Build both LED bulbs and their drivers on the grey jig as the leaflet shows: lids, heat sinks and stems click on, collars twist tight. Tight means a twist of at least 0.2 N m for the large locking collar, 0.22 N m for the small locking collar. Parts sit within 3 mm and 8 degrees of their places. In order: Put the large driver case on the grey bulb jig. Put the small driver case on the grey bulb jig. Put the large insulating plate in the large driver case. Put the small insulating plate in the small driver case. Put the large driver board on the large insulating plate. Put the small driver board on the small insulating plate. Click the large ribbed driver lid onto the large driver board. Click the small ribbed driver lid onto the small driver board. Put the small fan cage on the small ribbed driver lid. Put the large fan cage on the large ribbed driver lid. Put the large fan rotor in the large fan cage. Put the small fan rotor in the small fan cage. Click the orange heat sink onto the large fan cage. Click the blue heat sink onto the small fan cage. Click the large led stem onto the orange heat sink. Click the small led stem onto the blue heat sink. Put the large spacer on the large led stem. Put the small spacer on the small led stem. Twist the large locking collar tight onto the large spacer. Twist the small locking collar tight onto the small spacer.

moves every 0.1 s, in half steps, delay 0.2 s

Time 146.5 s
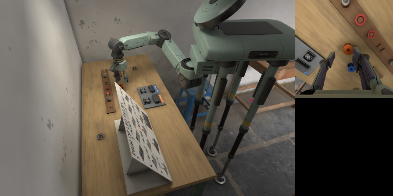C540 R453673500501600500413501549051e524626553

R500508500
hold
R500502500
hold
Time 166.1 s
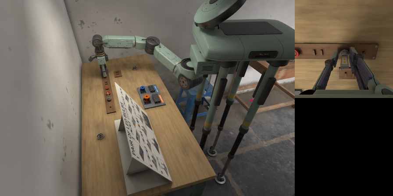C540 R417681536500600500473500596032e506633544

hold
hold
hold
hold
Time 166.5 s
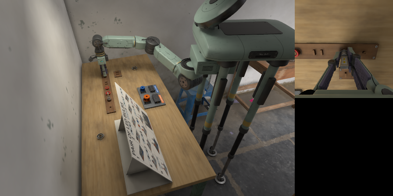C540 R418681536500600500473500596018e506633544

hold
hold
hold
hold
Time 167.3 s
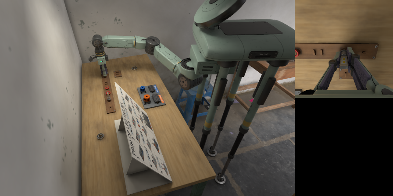C540 R418681536500600500473500596017e506633544

R566460440
R582466426
R592474418
R596478416
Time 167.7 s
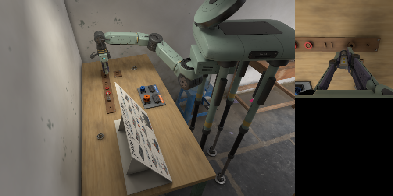C540 R425672528499600501473499596017e512628547

R598480412
R596482412498498498500
R596486412
R596486412
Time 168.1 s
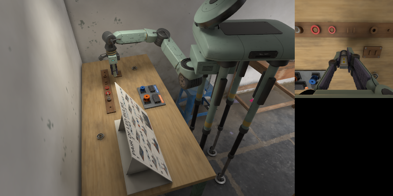C540 R442667514499600501473499596017e524622551

R596488412e514500506
R594488414e500512506
R594490414
R596490412e498486492
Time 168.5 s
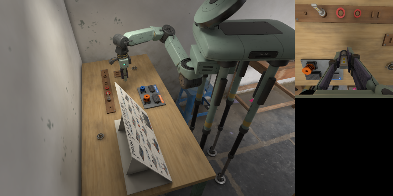C540 R462664495499600501472499596017e530618553

R596492414e478500490
R590494418e470500486
R578498428e468496482
R562502444498498498500e462508484
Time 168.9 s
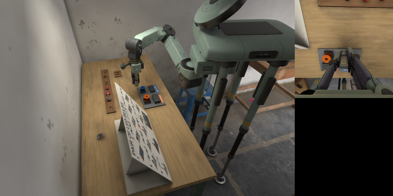C540 R483662476499600501472499596017e529617552

R536510468e468518492
R514516486e480516496
R502512496
R502508498
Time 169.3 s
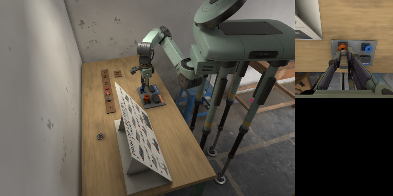C540 R496662464499600500471499596017e523618549

hold
hold
hold
hold
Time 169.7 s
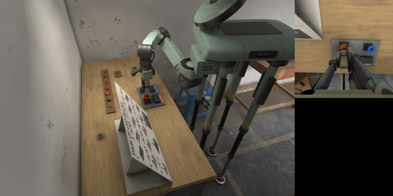C540 R497665464500600500471500596017e522619549

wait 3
R498512500
R498524500
R498528500
R500526500
R500520500
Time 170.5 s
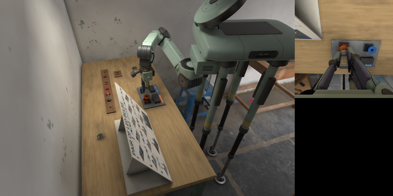C540 R496667464500600500471500596017e522620549

R500518500
R500512500
R500512500
R500512500
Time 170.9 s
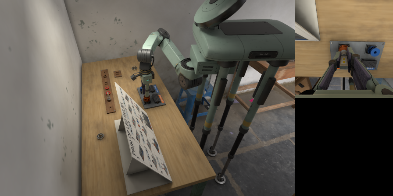C540 R496671464500600500471500596017e521622550

R500514500
R500518500
R500522500
hold
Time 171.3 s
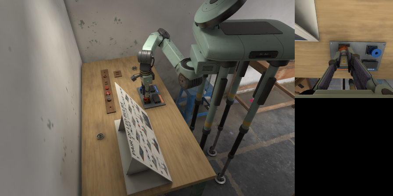C540 R496672464499600500471500596017e521622550

R500522500
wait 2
R500512500
R500506500
R500502500
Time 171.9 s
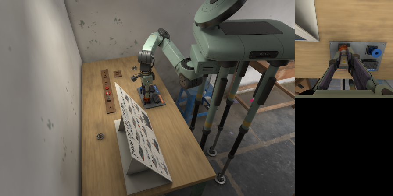C540 R496673464499600500471500596017e521622550

R500500500500500500511
hold
hold
hold
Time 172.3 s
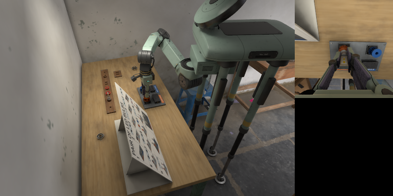C540 R496673464500600500471500596017e521622550

hold
hold
R500482500
R500462500
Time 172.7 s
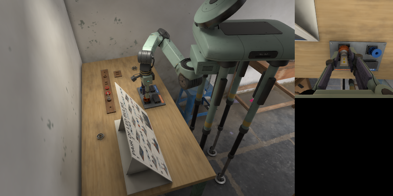C540 R496673464500600500471500596028e521622550

R500440500
R498428500
R484440500
R462462502500502498500
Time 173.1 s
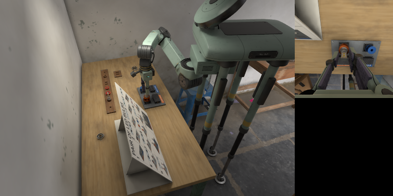C540 R496666464499600500471500596028e522620549

R430482504
R404496506500502500500
R388504508
R378508510502504502500
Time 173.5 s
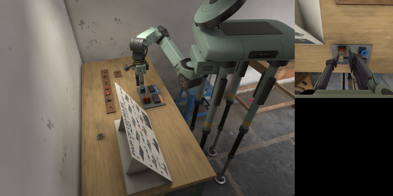C540 R486656464501600499472501596028e520617546

R376512510e448514468
R374514510500502502500e444518464
R378518508500502502500e446522464
R382522508500504502500e450516460
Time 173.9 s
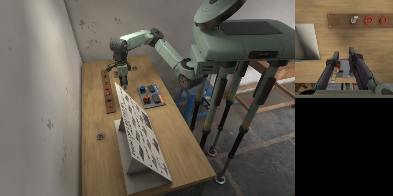C540 R461658466501600500474500597028e510618540

R402528506e458518466
R430528506
R460526504
R484522502
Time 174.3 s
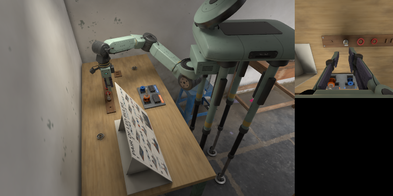C540 R441662468502600500476501597028e500622533

R498514498
R500508498
R500504500
hold
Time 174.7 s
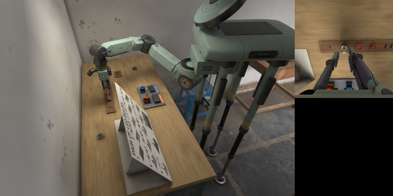C540 R436666468501600500476500597028e497625531

hold
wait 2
R500520500500498500500
R500540502500496500500
R500558502500496500500
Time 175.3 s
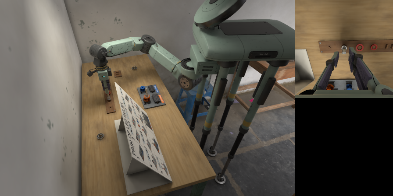C540 R436667468500600500476500597028e497625532

R500560500
R502548500
R500528500
R500512500
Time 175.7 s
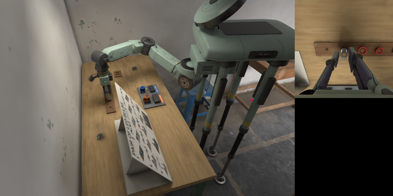C540 R436677468500600500474500596028e497630534

R500508500
hold
hold
R500498500500500500479
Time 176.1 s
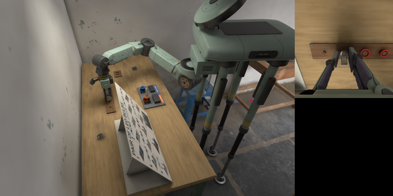C540 R436681468500600500474500596028e497631534

hold
hold
hold
hold
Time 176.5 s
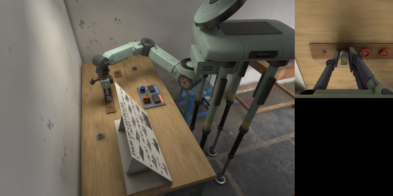C540 R436681468500600500474500596025e497631534

hold
hold
hold
hold
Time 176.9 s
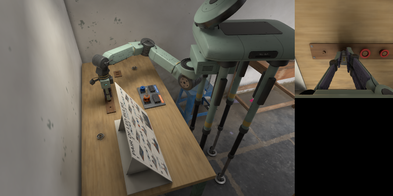C540 R436681468500600500474500596014e497631534

hold
R500484500
R504468502
R528454510
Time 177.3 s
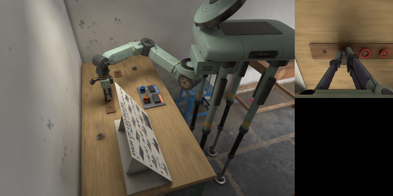C540 R436681468500600500474500596013e497631534

R556450522500498500500
R588452536
R608462544
R620470548
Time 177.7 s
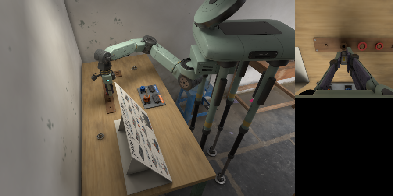C540 R440674470500600500474500596013e501627537

R624474548e590500562
R624480548500498496500
R618486546
R602494540
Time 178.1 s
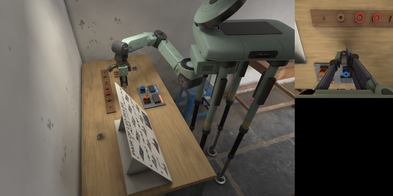C540 R465666480499600500473500596013e519625550

R584500532
R548508520
R522516508
R506514502
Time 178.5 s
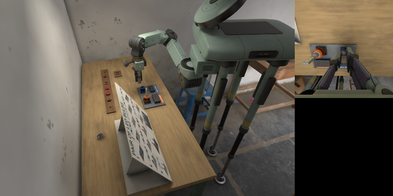C540 R486664488499600500472500596013e537627559

R502510500
hold
hold
hold
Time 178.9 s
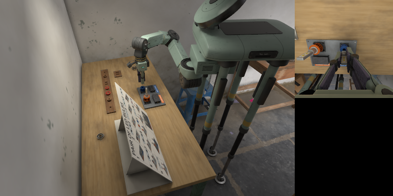C540 R489666489501600500472500596013e539629560

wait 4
R498512500
R498524500e510498502
R500528500e518488500
R502524500e518486500
